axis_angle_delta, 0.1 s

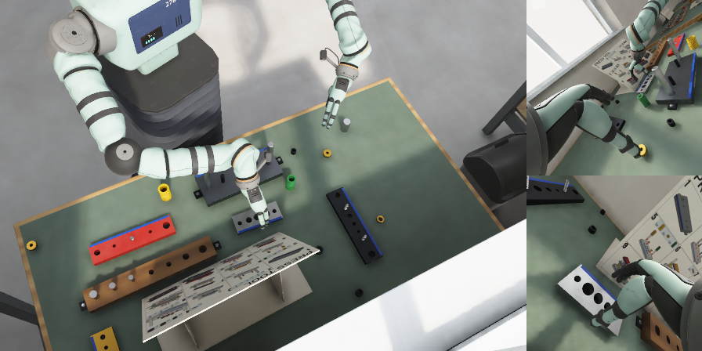R 575 -92 54, -1 0 -100, 93 -36 0, 73, tips 13 -4 105, 20 82 106, 6 82 106. L 514 232 163, 9 -36 -93, -55 76 -35, 81, tips 13 10 103, 18 -89 104, 3 -90 105. Base. Camera 896 -439 1229, -30 33 -89, 68 73 4

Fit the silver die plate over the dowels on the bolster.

right position: 0.1 -0.1 -1.5; rotation: -0.06 -0.44 -0.90 0.5; gripper: 7.3; thumb: 0.0 0.1 0.0; index: 0.0 0.0 0.0; middle: 0.0 0.0 0.0
left position: 0.0 0.0 0.0
base: 0.0 0.0 0.0
